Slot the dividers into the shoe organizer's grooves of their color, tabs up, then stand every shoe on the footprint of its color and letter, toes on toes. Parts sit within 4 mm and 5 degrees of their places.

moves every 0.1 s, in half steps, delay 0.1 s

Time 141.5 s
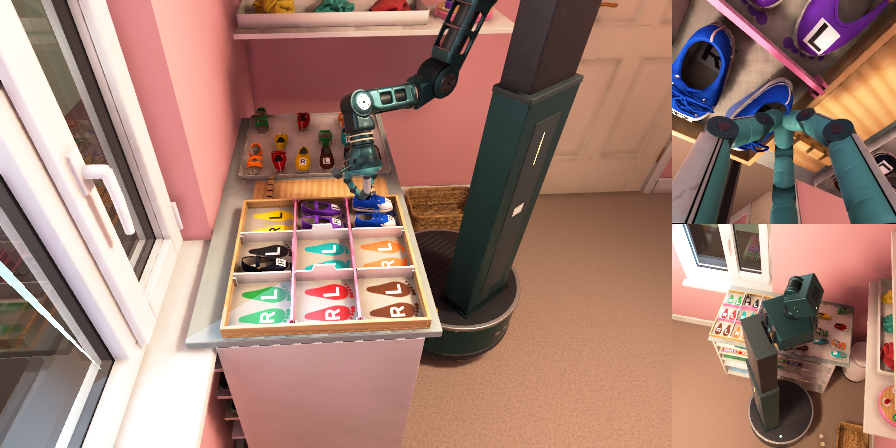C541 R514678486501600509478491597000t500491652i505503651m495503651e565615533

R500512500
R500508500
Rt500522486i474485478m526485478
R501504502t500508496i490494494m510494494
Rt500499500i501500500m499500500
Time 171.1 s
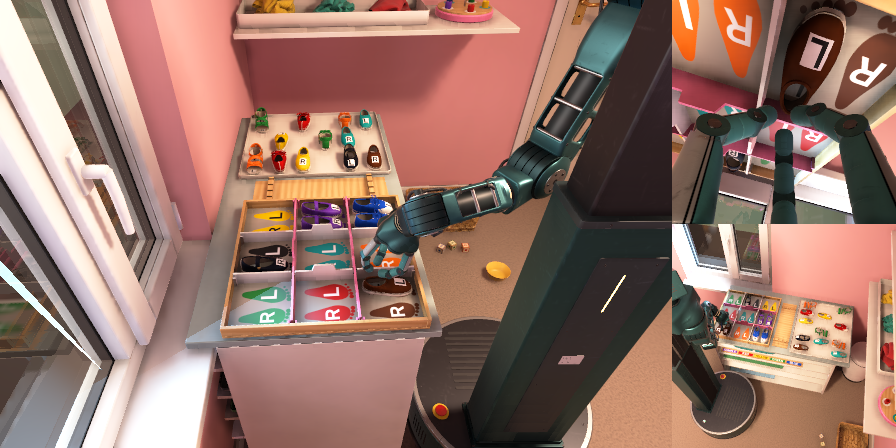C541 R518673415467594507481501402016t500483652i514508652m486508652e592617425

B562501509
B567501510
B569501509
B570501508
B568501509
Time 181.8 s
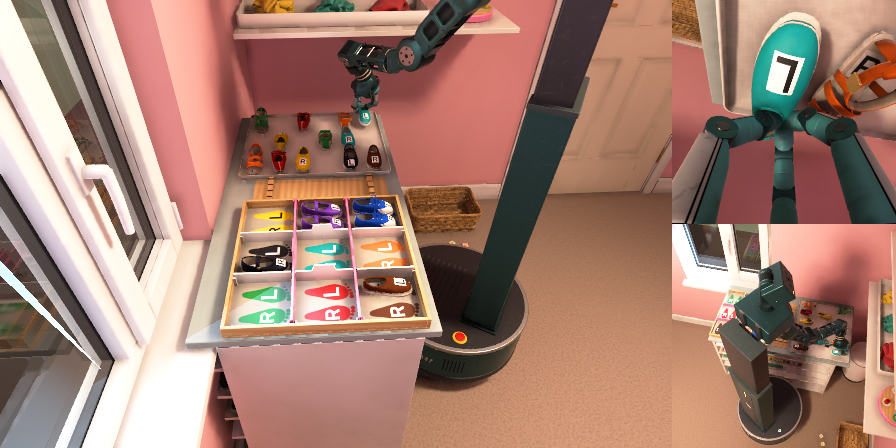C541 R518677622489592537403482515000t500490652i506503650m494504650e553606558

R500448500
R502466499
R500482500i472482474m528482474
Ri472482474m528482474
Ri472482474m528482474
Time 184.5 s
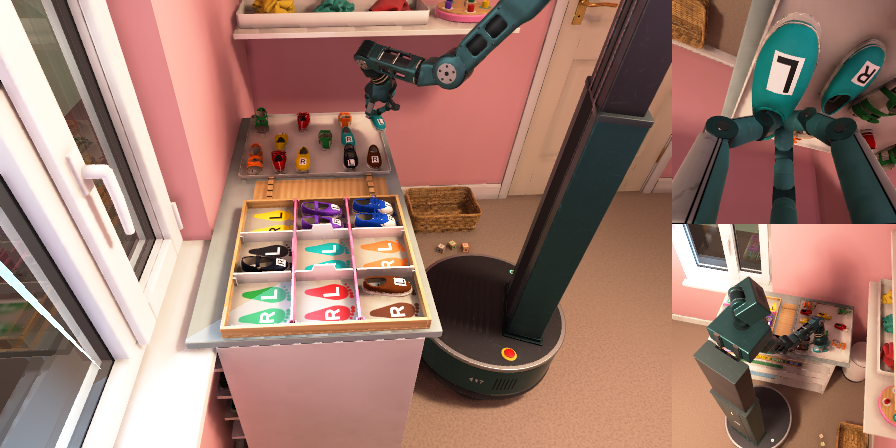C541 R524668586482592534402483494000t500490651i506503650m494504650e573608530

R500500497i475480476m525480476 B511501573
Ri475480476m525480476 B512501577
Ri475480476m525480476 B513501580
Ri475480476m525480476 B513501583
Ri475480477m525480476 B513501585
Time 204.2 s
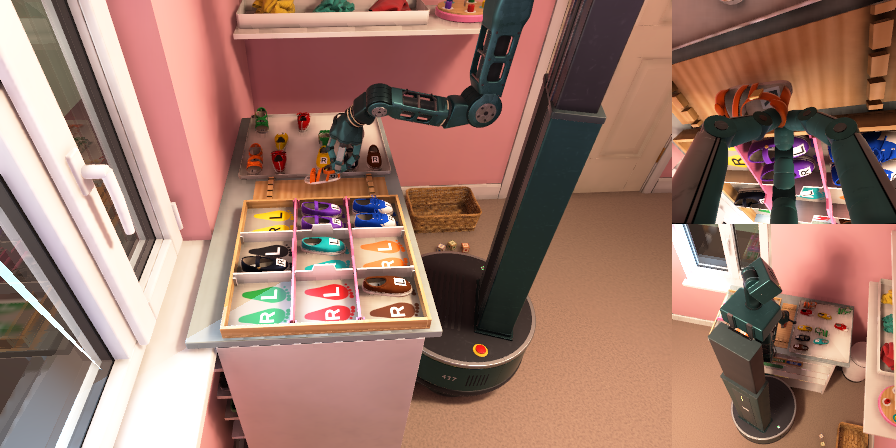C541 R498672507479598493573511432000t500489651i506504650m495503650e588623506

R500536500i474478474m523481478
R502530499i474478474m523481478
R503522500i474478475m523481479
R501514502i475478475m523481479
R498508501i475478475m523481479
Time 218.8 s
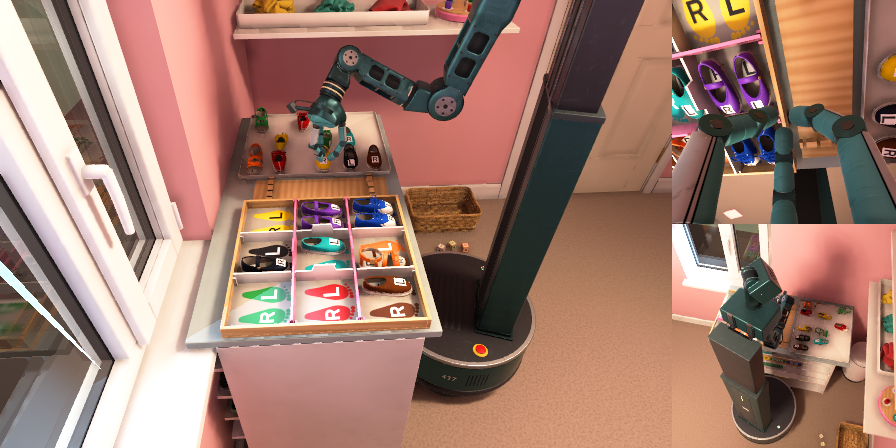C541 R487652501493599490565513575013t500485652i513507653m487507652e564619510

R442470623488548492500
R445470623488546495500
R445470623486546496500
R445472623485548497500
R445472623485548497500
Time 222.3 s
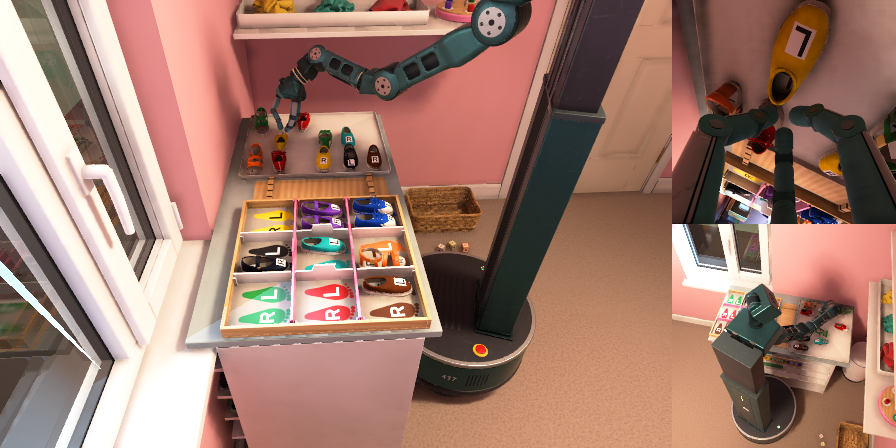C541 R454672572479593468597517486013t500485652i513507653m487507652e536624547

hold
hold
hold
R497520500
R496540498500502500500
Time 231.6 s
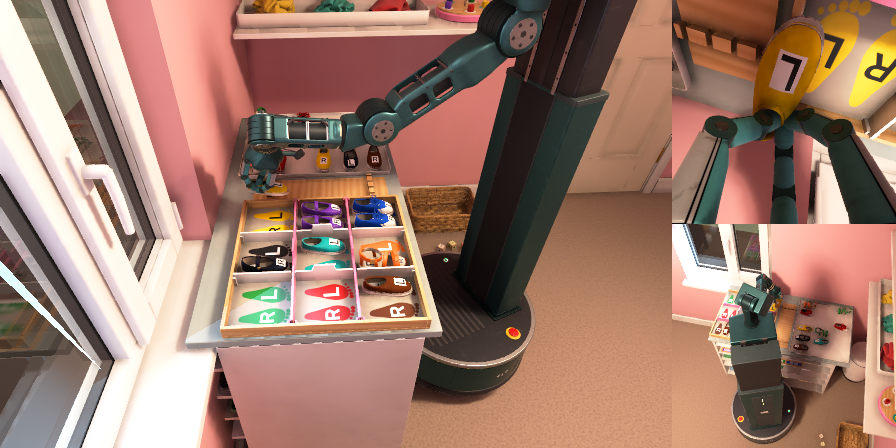C541 R443669484470595512477505403000t500490651i506503652m495503651e520618475

R504494465500494500500
R506498455500492500500
R506502458500494500500
R505506472502496499500
R501504486
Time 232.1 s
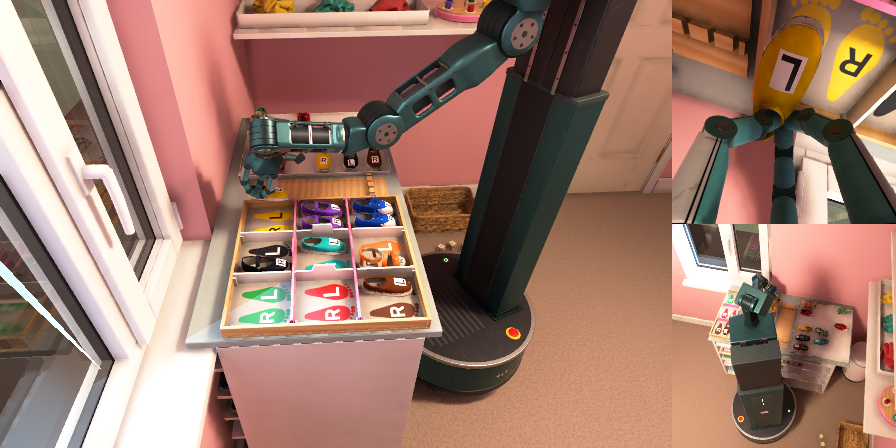C541 R444669475470595511481505402000t500490651i506503652m495503651e521618471

hold
R500500500
hold
R501504502498500501500
R500520503
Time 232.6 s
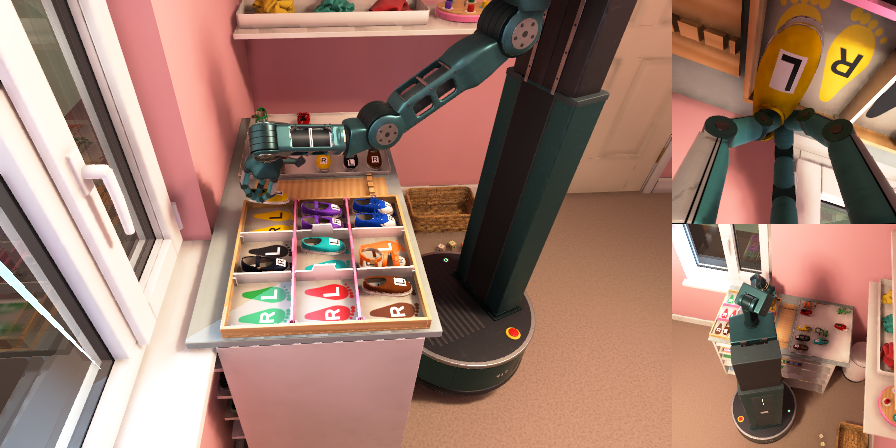C541 R444669474470595511482506402000t500490651i506503652m495503651e521618470

R501540504498500501500
R500548503498500501500
R500546500
R500538500
R500530500
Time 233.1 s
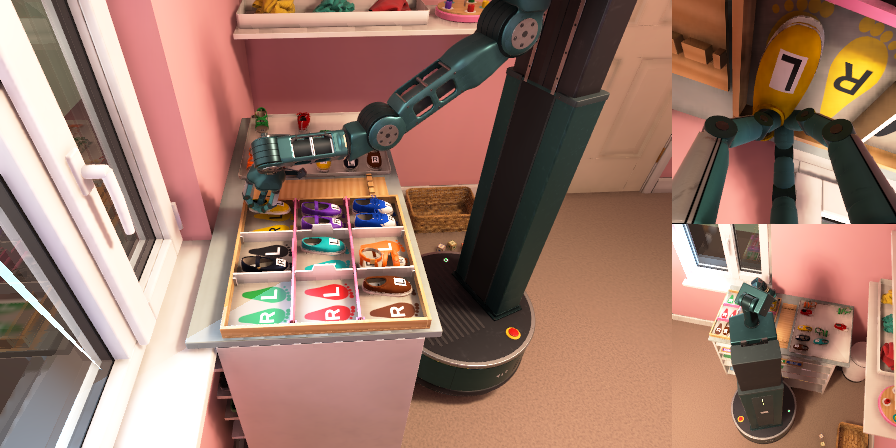C541 R444679474469595510481504402000t500490651i506503652m495503651e521619471

R500522500
R500514500
R500506500
R499504498t500521487i473484477m525485479
Rt500508496i490494494m509495494
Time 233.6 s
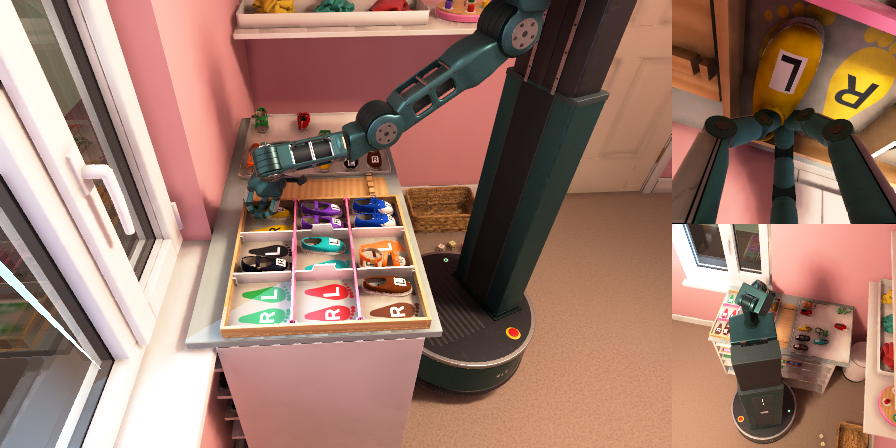C541 R444684474469595510482504402000t500490651i506503652m495503651e521617471

R500500497t500499500i501500500m499500500
Rt500499500
Rt500499500i501501500m499501500
Rt500499499i501501499m498501499
Rt500496500i505503500m495503500
Rt500494500i506504500m494503501
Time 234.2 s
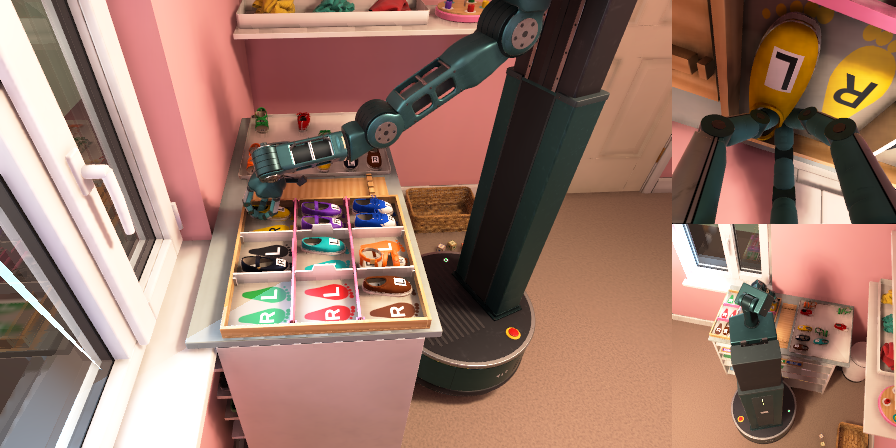C541 R444684474469595510482504402005t500486652i508505652m492505651e520617470

Ri506503500m495503501
Rt500499500m496502501
Rt500502500i502501500
hold
R499498498
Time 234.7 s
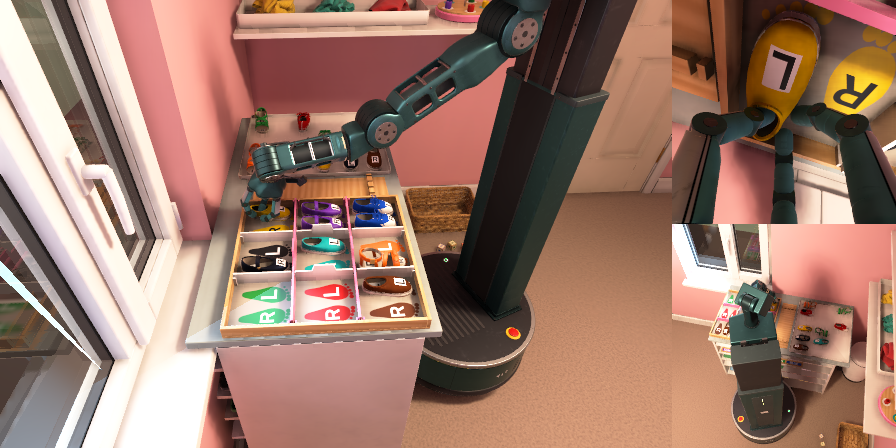C541 R444684474469595510482504402017t500482652i514508652m486508652e520617470

hold
hold
hold
R500496500
R500490500
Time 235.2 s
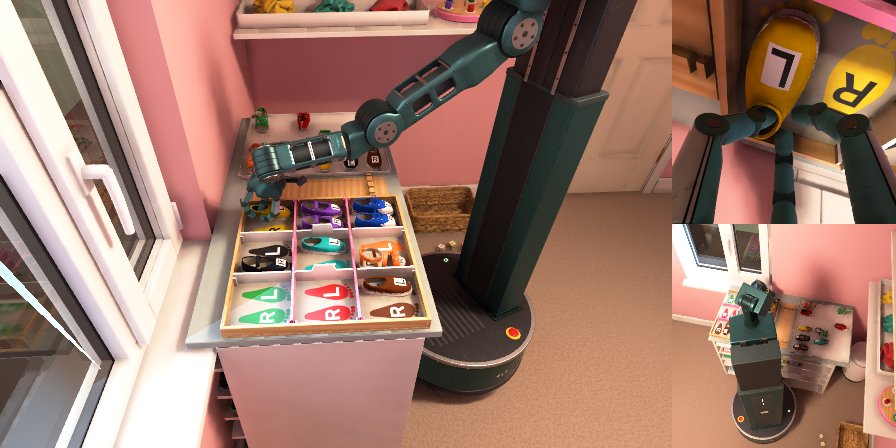C541 R444684473469595510482504402017t500483652i515509652m486508652e520616470

R501478502
R501468502
R500456500
R500448500500502500500t500502500i499499500m501499500
R497462508500508503500t500504498i494497497m506497497
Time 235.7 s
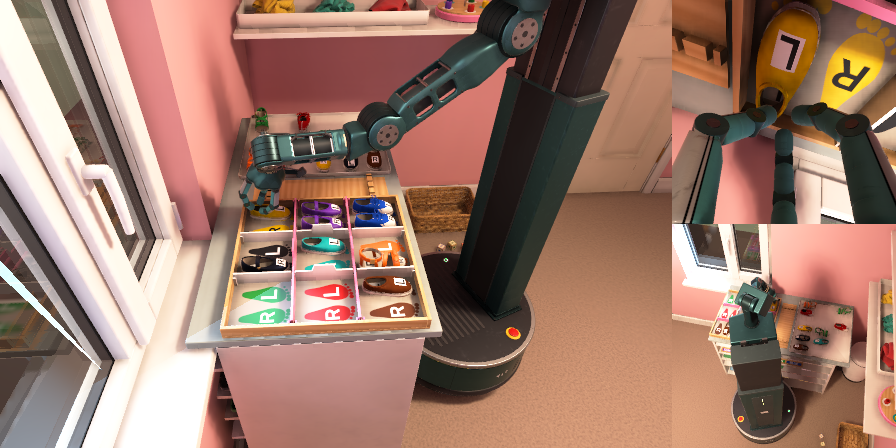C541 R444676474469595510481504402017t500483652i515509652m486508652e521619471

R491482518498516507500t500501500i499499500m501499500
R483492536496530514500t500504498i494497497m506496497
R476492555491546521500t500510496i488493493m513493493
R469492574488560529500t500500501i499500500m501500500
R467494588483570533500t500495503i506503504m494504504
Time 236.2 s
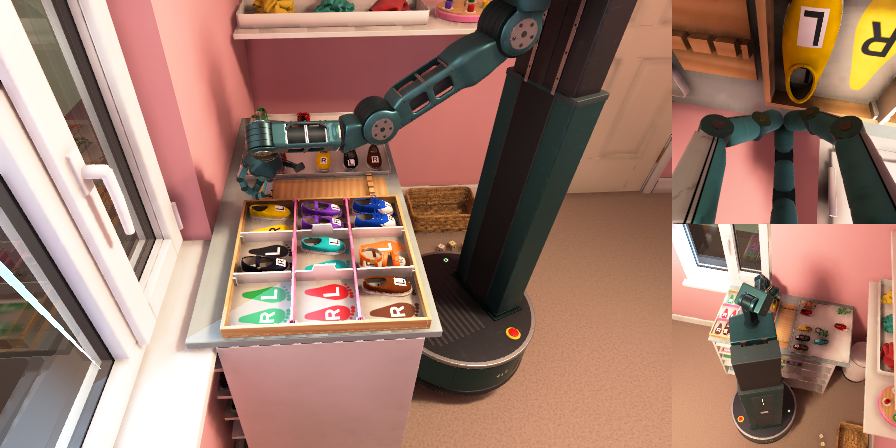C541 R440671482461591515456496410000t500491649i507504648m494504649e519616473

R470496597477574535500
R475496603475574535500
R480496606472574535500
R486496610468574533500
R494498613463574531500
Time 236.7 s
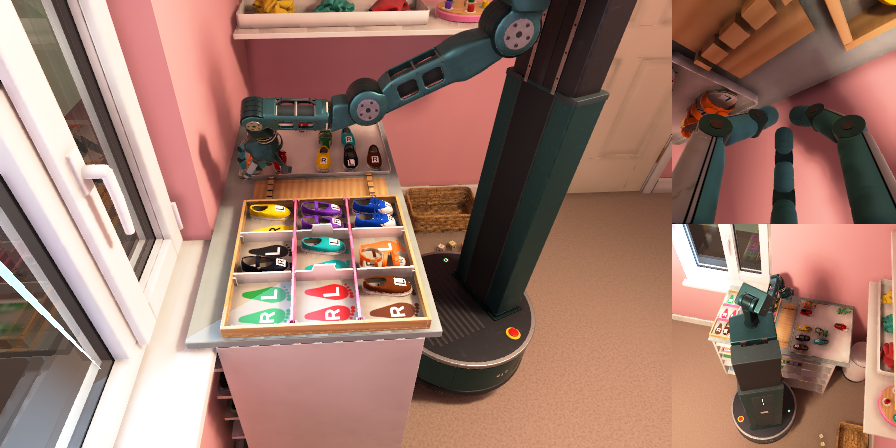C541 R433670509448581527417461459013t500485653i513508652m487507653e514611487

R504498615462572530500
R513498617460570527500
R523498617456570522500
R535498615453570519500
R542498611452570515500
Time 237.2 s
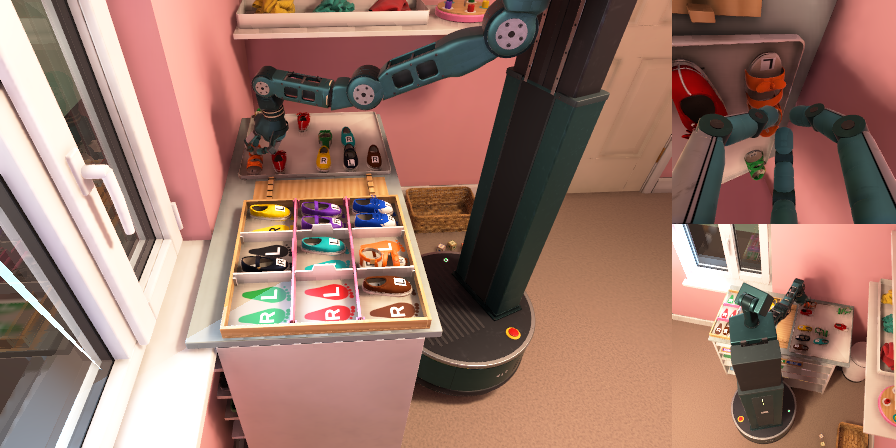C541 R435669539449580531426441532013t500485653i513508653m487507653e515611508

R554500606454572510500
R563498601454572508500
R573500592456572504500
R580500584456574501500
R586500576459576501500
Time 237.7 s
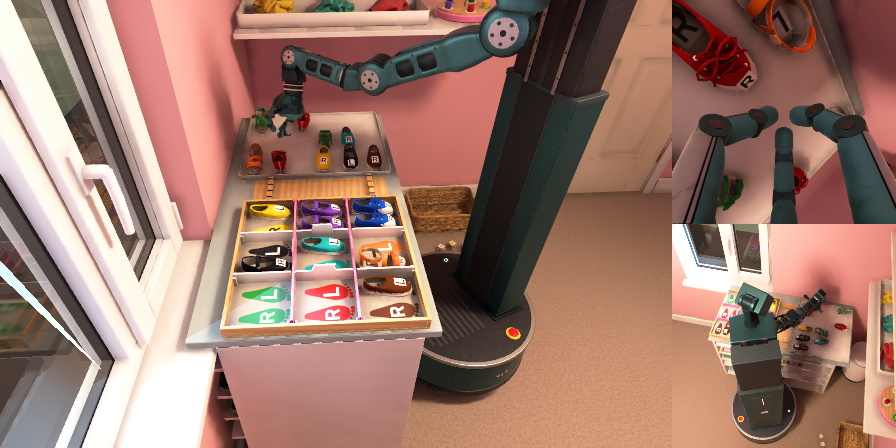C541 R451669565462589526471462588013t500485653i513508653m487507653e524611530

R592502568460578500500
R599502560465578499500
R602502552467580499500
R607504543472582498500
R609506536475582495500
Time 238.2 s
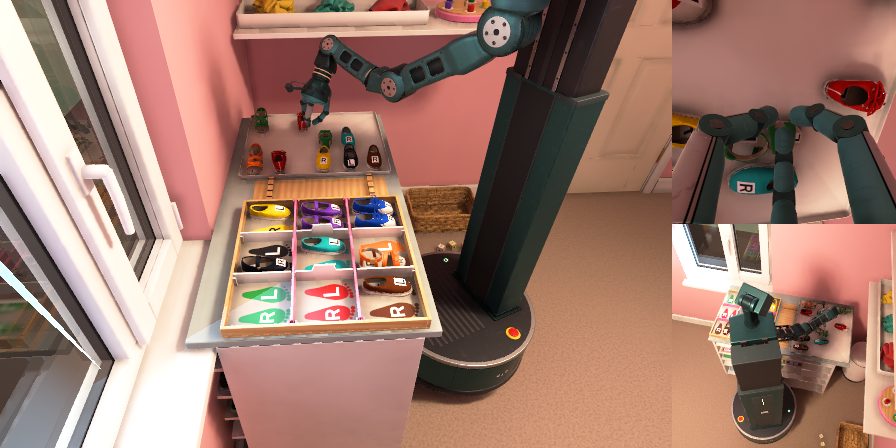C541 R477670581477596516539494592013t500485653i513508653m487507653e540622541

R611506529479582494500
R608506521482582491500
R595508513485574492500
R577508508488560492500
R555510503491542492500
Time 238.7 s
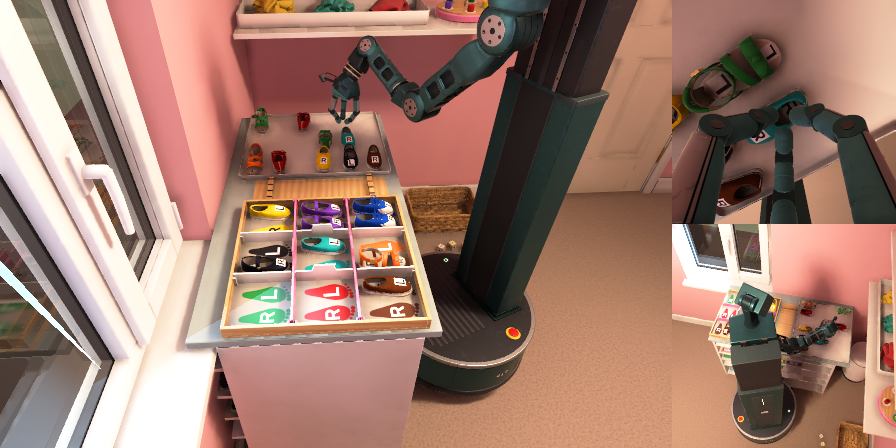C541 R504672587492599510589502546013t500485653i513508653m487507653e558636538

R533508501495526494500
R516504500499512496500
hold
hold
hold
R500518500500500500500
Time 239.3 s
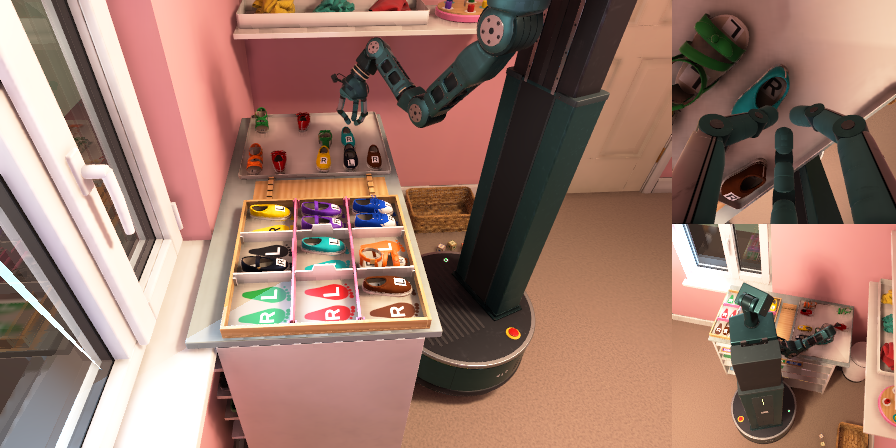C541 R510673588497600508595500530013t500485653i513508653m487507653e562639536

R500536500
R502544499
R500540500
R500532500
R500522500t500503500i497499500m503498500
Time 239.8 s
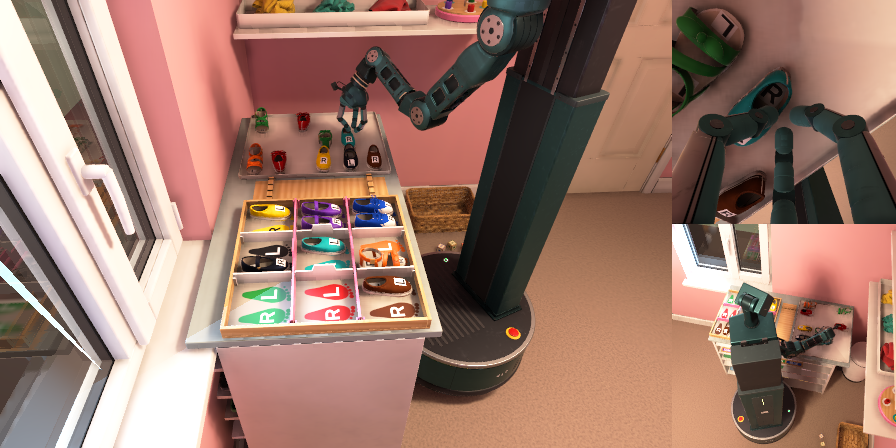C541 R510681587498600508595500530013t500485653i513508653m487507653e563641535

R500514500t500501500i496497500m505497500
R500510500i495497500
Rt500499500i495497500m505497500
Ri495497500m505497500
Rt500501500i496498499m503498499
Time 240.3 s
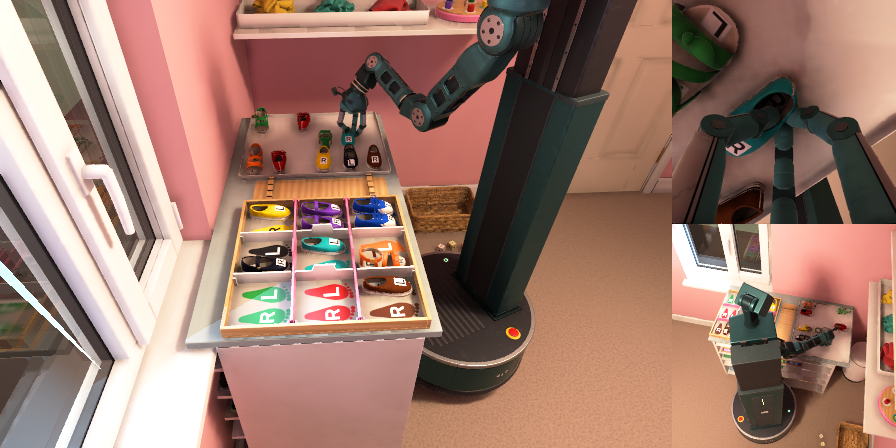C541 R510684588497600508595500530006t500486653i509505653m492505653e563641534

Rt500513494i485492490m515492490
R502494499t500523487i473485477m527485477
R502488499t500529480i466480466m534480466
R500474500t500527481i467481468
R498462501t500527482
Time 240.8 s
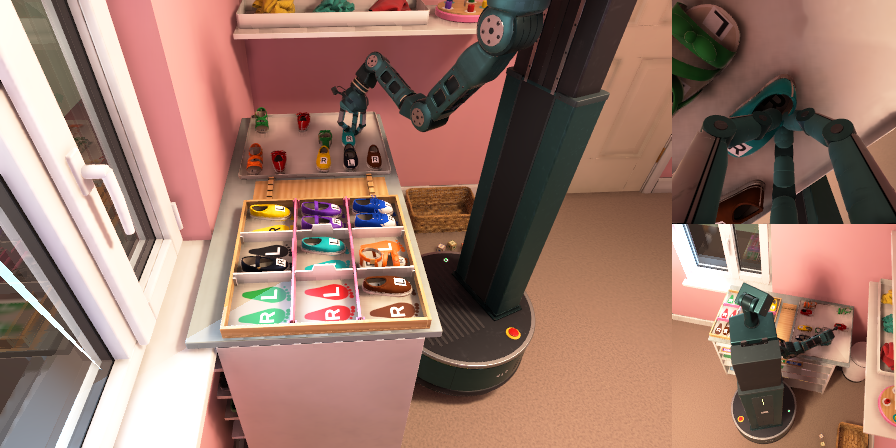C541 R511683587497600508595500530000t500489651i505503651m495503652e563641534

R500448500
R500444500
R500454500
R500468500
R500484500
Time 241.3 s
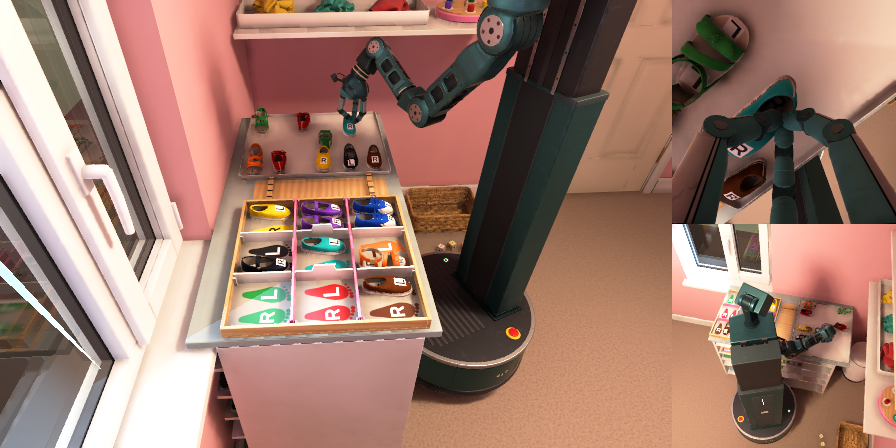C541 R510672588497600508595500530000t500490651i505503651m495503652e562639537

hold
hold
R494496490500498500500
R488492476500492500500
R474490454500484500500
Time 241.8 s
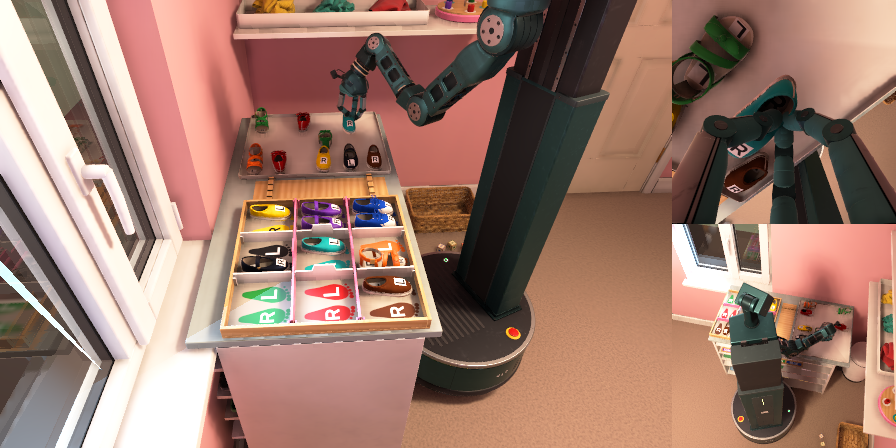C541 R510669586497600508595500531000t500490651i505503651m495503652e561639537

R461490433500478500500
R452492410499472498500
R446492394497466500500
R447494382497464500500
R449494378498464501500
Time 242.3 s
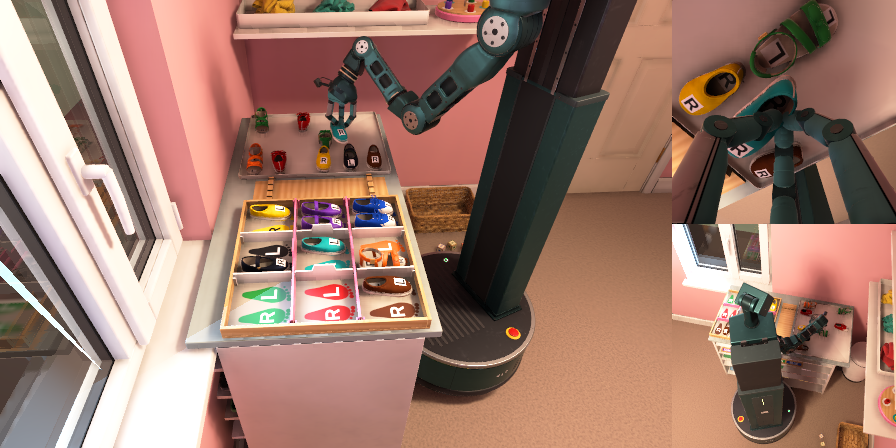C541 R498667565496600507585500553000t500490651i505503651m495503652e556641530

R452496378498464501500
R456496377497462500500
R459496375499462498500
R463498374499464498500
R466500374497464500500
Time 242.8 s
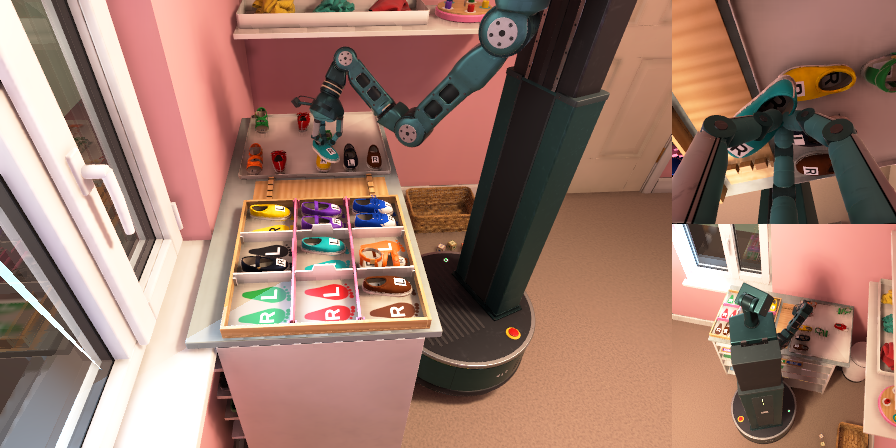C541 R487666533495600505563500578000t500490651i505503651m495503652e550643517

R470500373497464500500
R476500373497464500500
R479498371497464500500
R482500371497464500500
R486500370498464501500
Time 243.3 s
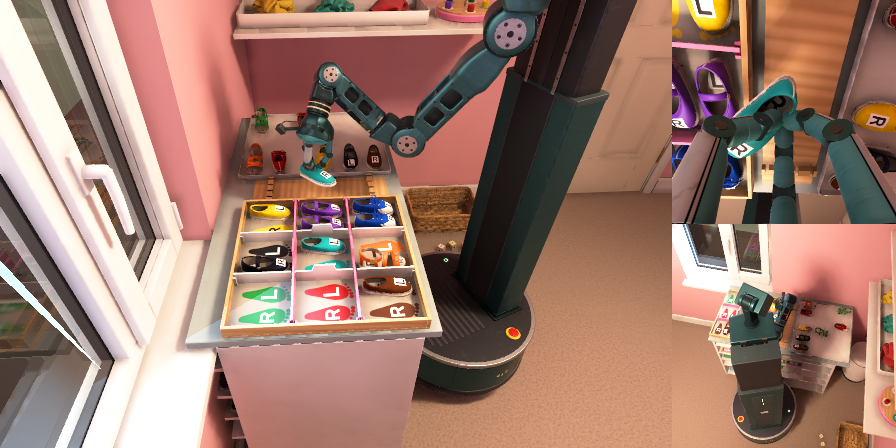C541 R480666499494600502535500594000t500490651i505503651m495503652e545644504

R491502369500464500500
R493502369499464498500
R496502369497464500500
R502502370497464500500
R506504371499464498500
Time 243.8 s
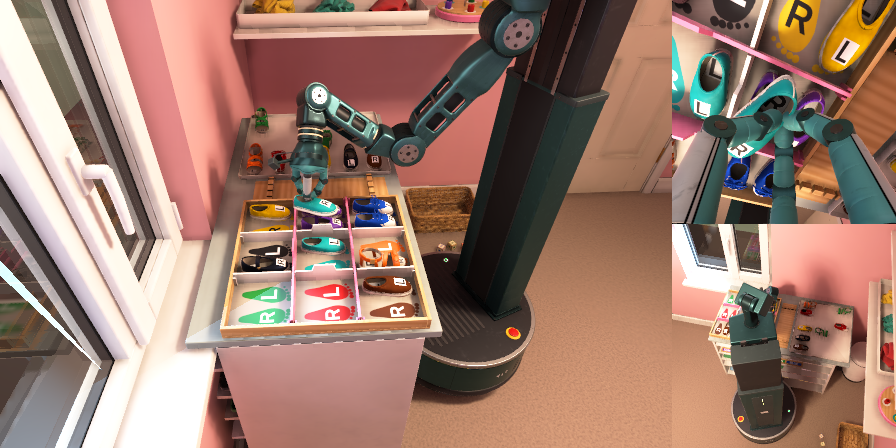C541 R479667465494600500503501600000t500490651i505503651m495503652e540641490

R510504373499464498500
R512508390497468500500
R512508409498472501500
R508508438498480501500
R506506461500488500500
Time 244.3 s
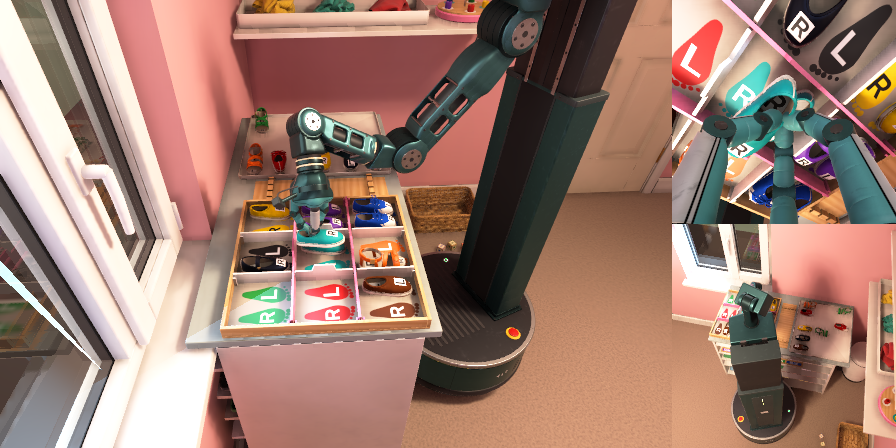C541 R481668437495600498474501597000t500490651i505503651m495503652e537637475

R503504485499496498500
hold
hold
R500500500
R502502499
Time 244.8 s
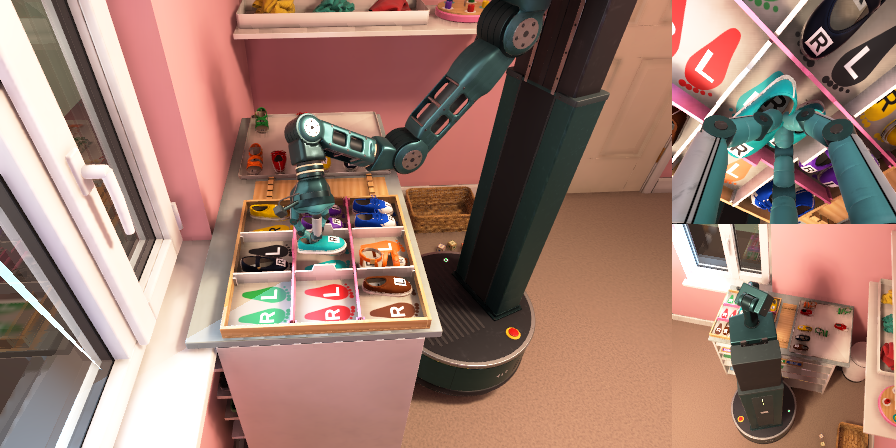C541 R482669433496600497471501596000t500490651i505503651m495503652e537636473

R503512500502498506500
R503520500505498509500
R503524500504498507500
R503524500
R501530502
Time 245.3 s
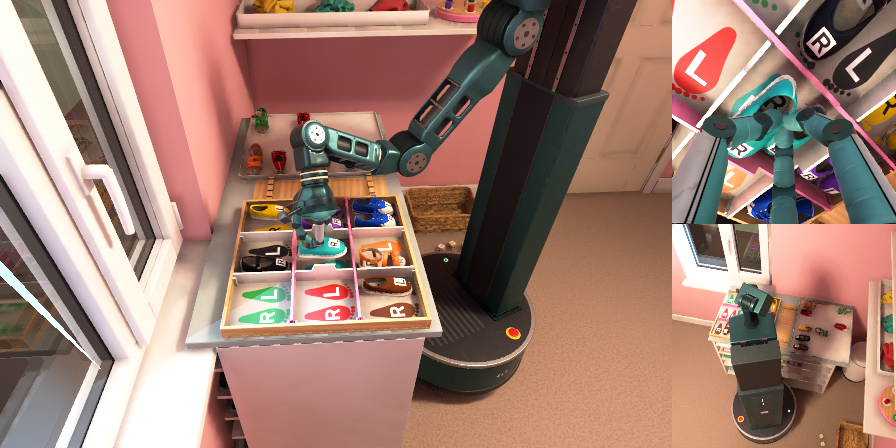C541 R482673433491600499470498595000t500490651i505503651m495503652e539638473

R500538500
R500538500
R500532500
R500522500
R500514500
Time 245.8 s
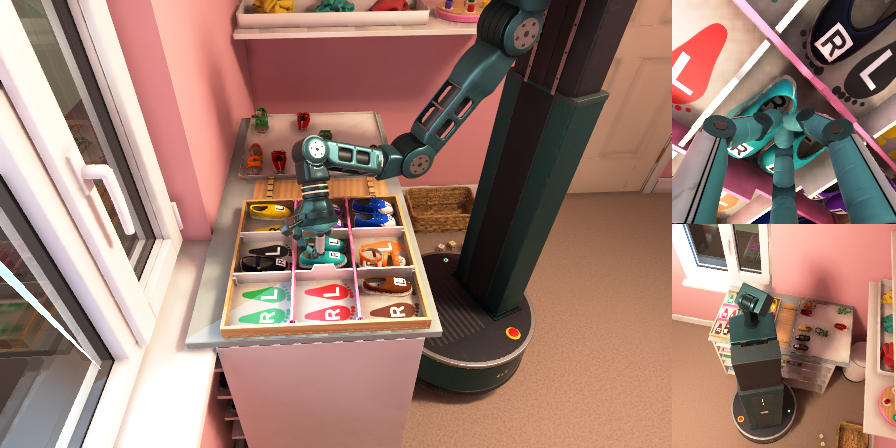C541 R482682433491600500470498595000t500490651i505503651m495503652e541640474

R500508500
R500504500t500520488i474485478m527485478
Rt500507497i490494494m510494494
Rt500499500i501500500m499500500
R500500503
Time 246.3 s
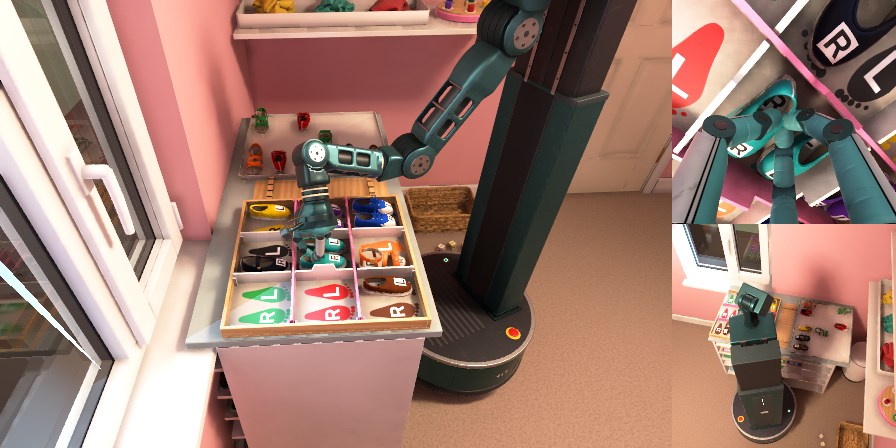C541 R482683433491600499470498595000t500488652i506504652m494503652e542640474

Rt500499499i501501499m499501499
Rt500499499i501501499m499501499
Rt500496500i505503500m495503500
Rt500495500i506503500m493504500
Rt500495501i505503501
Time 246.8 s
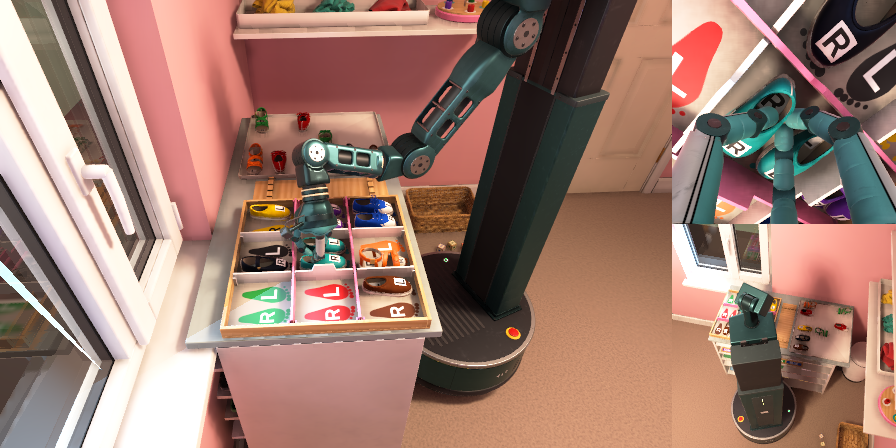C541 R482684434491600499470498595009t500484651i510506651m490505652e542640474

Rt500499501m496502501
Rt500501501i502501501
R500498500
Rt500502500
Rt500501500
hold
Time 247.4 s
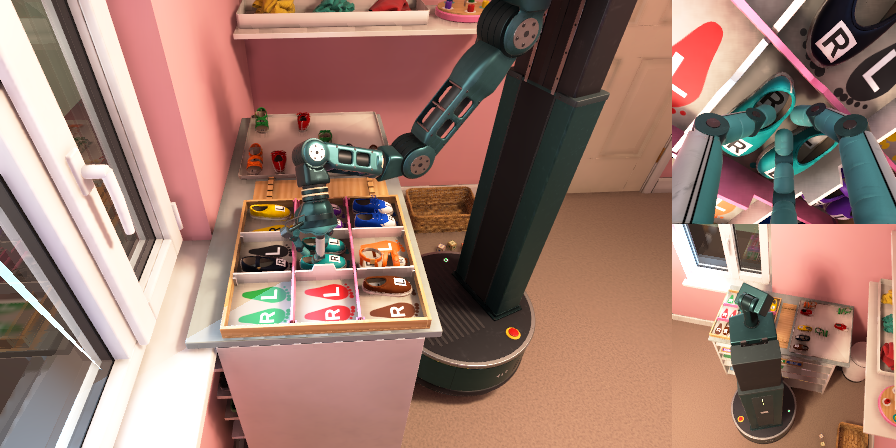C541 R482683434491600499470498595017t500483652i514508652m485508653e542640474

hold
R498494501
R497488500
R497478500
R499472498
R499460498
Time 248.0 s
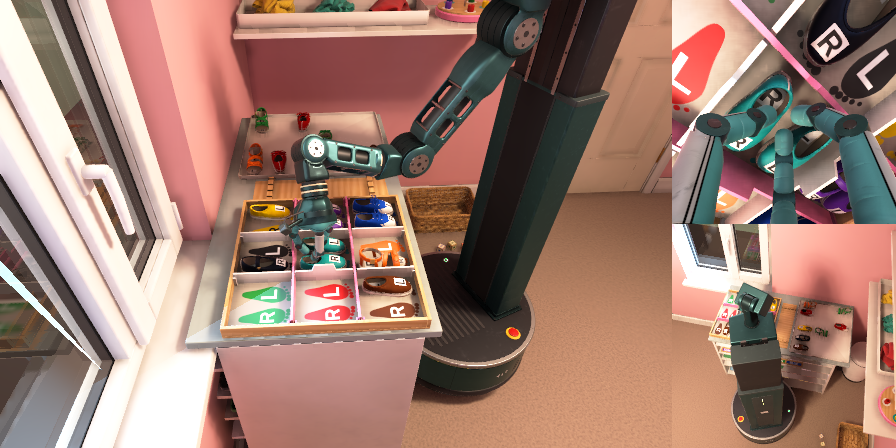C541 R482680434491600499470498595017t500483652i514508652m485508653e541640474

R500454503500502500500i499500500m501500500
R502464512500506500500t500504499i495497498m505497498
R502482524500510500500t500502500i499499500m501499500
R504490551499520498500t500504499i495497498m505497498
R505490577500530497500t500499501i502501501m499501501
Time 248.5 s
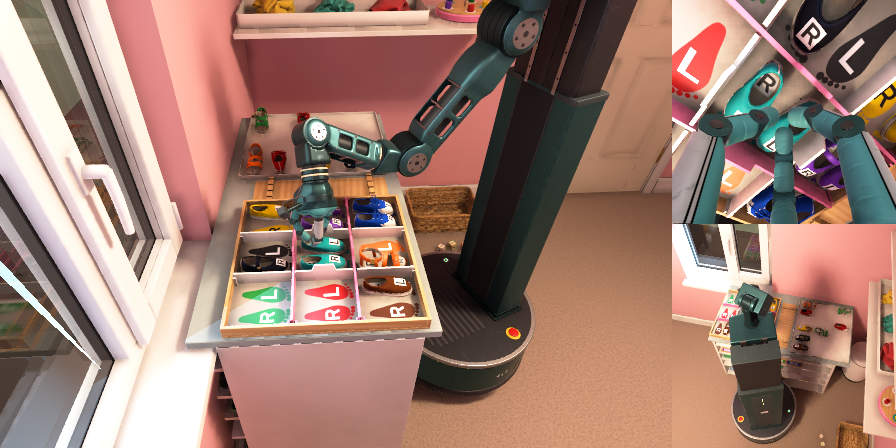C541 R482672437491600500475498597011t500486652i512507652m488507652e540639474

R507492604500542497500
R509492621502550499500
R511494630500554500500
R511496630499554498500
R509498631500552497500
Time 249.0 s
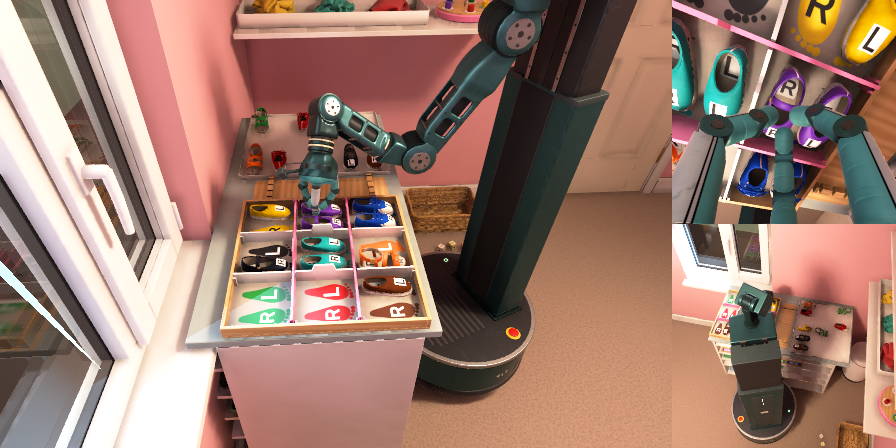C541 R484670466493600502516499599013t500485653i513508652m487507653e547645487

R509498631500552497500
R509498631500554497500
R509500631500554497500
R509500631500554500500
R511502630500552500500
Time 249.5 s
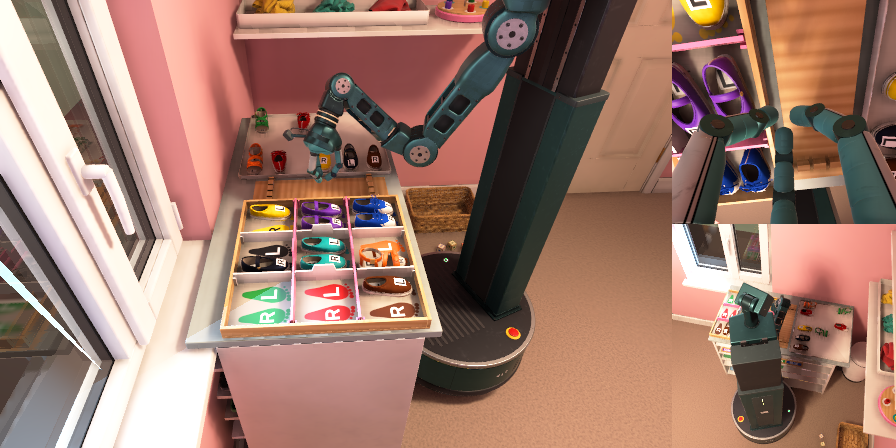C541 R486669501496600503560500580013t500485653i513508653m487507653e552648500

R511502630500552500500
R509502631502552499500
R509504631502554499500
R508506627500552500500
R508508611500546500500
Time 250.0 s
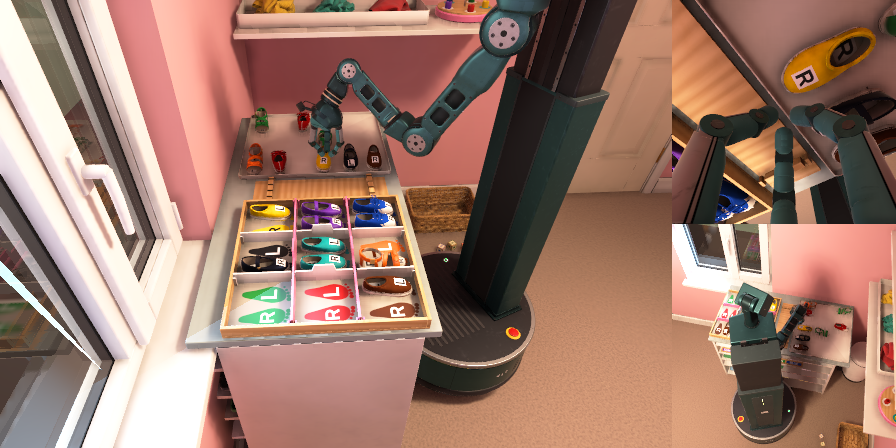C541 R489670535498600503590500543013t500485653i513508653m487507653e555647511

R507510591500538500500
R504510563500526500500
R503508537500514500500
R501504517503506500500
hold
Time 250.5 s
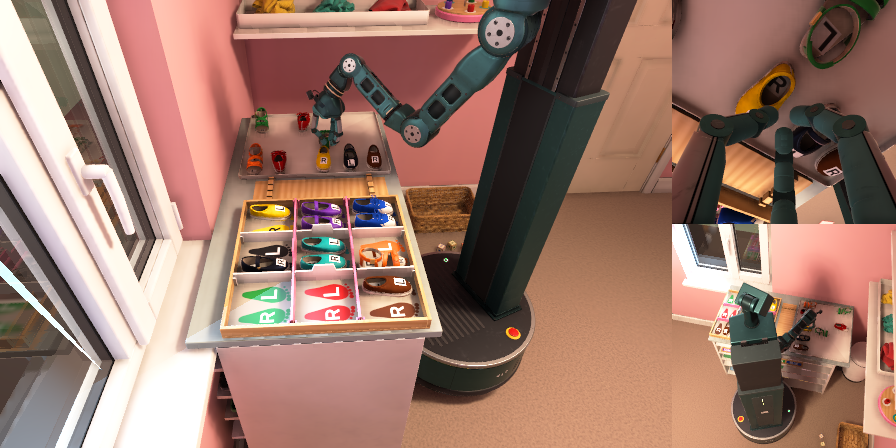C541 R490673553499600502598500519013t500485653i513508653m487507653e555645519

hold
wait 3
R499500498
hold
R499500498
hold
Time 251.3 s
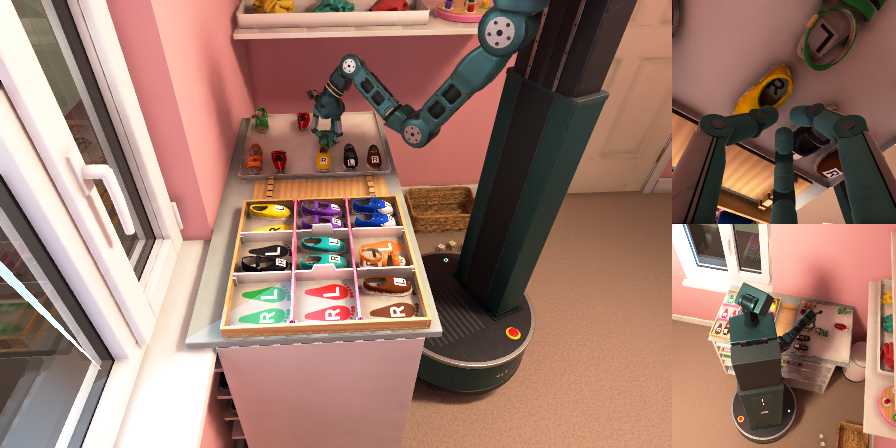C541 R490673553499600504598500519013t500485653i513508653m487507653e555645519

hold
R500516500500502500500
R500534500
R502544499
R502540499
R502532499
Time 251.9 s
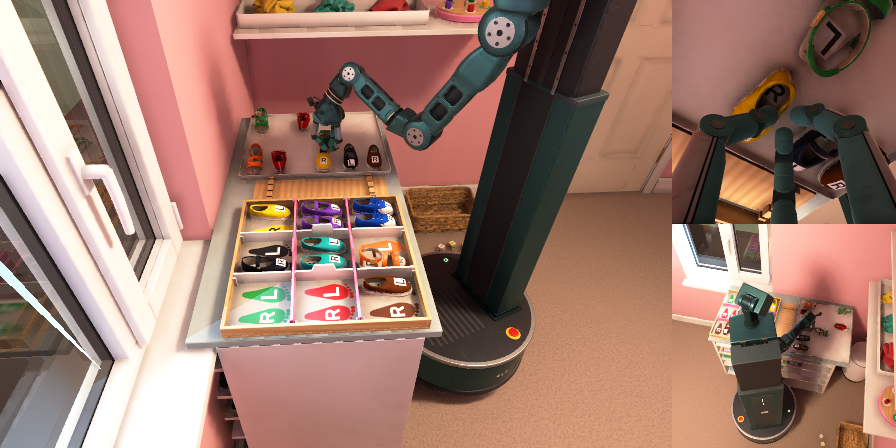C541 R490679553500600503598500518013t500485653i513508653m487507653e556646517

R500522500t500504500i497499500m503498500
R500514500t500506500i496497500m505497500
R500508500t500506500i495497500
Rt500500499i495497499m505497499
Ri500500499m506496499
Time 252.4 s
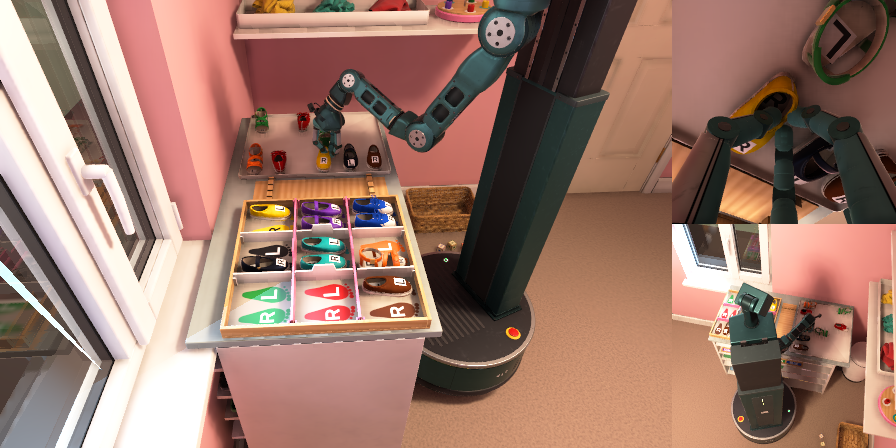C541 R490683553499600504598500518007t500488654i510506653m489506654e558647516

Ri500500499m507496499
Rt500515494i486492492m514492491
R500498500t500525486i472484479m527484477
R500490500t500532479i466480469m535480465
R500474500i469482471
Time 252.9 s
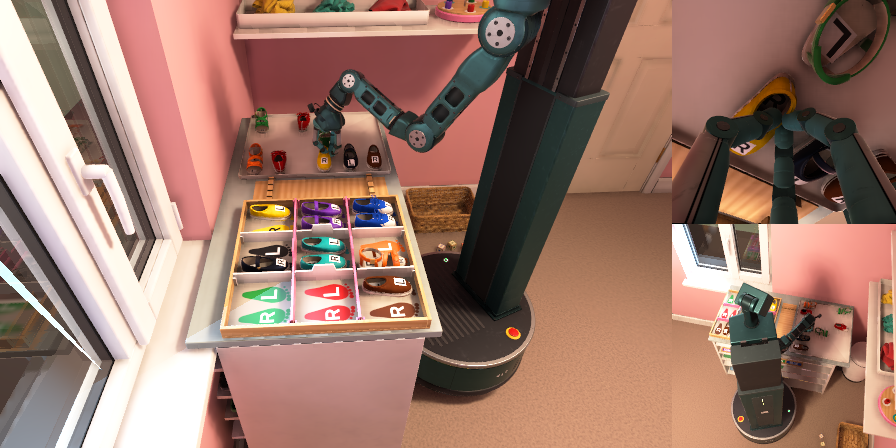C541 R490683553500600503598500518000t500489652i505503650m493504652e558647516

R500460500i470483472m533481467
R500448500t500530479m533481468
R500446500
R500454500
R500468500
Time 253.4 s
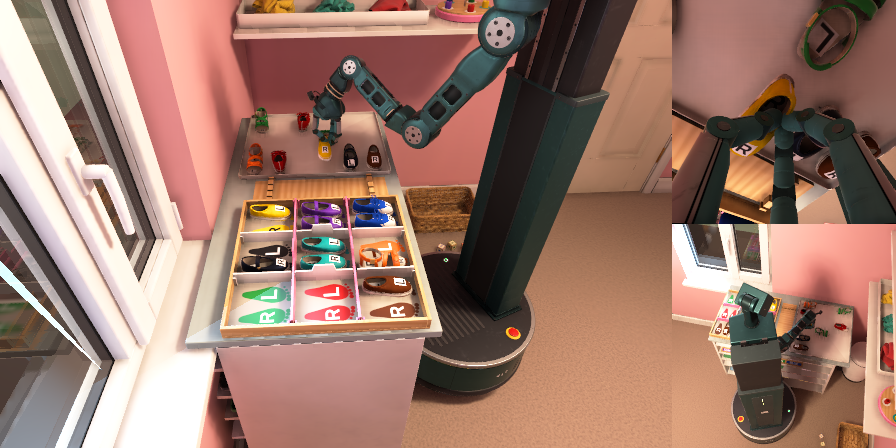C541 R490672553499600504598500518000t500490652i505503650m494504652e555645518

R500484500
hold
hold
R492492494500496500500
R483482486498490501500
R463470469498476501500
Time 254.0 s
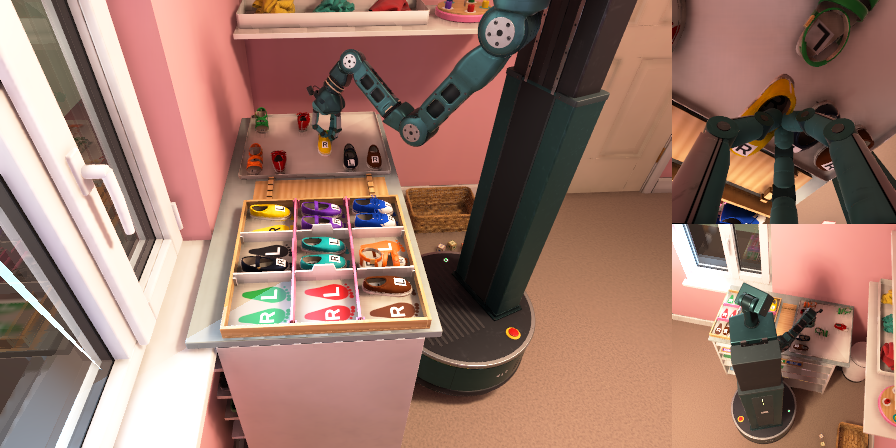C541 R490669553499600504598500519000t500490652i505503650m494504652e553644519

R447462453499464498500i470483473m532480469
R429454432499450498500
R420452416498442501500
R418450404498438501500t499531479i470483473m532480469
R422452399498438501500i470484473m532480469
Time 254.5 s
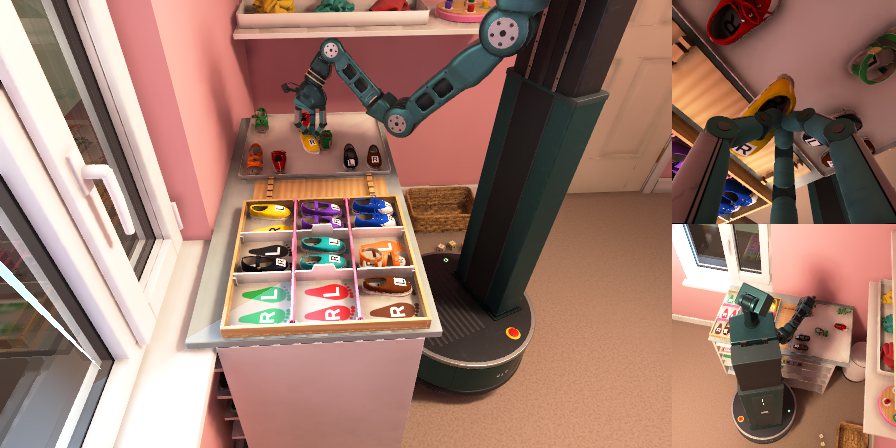C541 R475659539498600502586500552000t500490652i505503650m494504652e540636519

R428452393497438500500t499531478m532480469
R434456391497440500500t499531478m532480469
R438456387498440501500t499531478i470484473m531480469
R444458382498440501500t499531478i470484473m531480469
R452460378499440498500t499531478i470484473m531480469
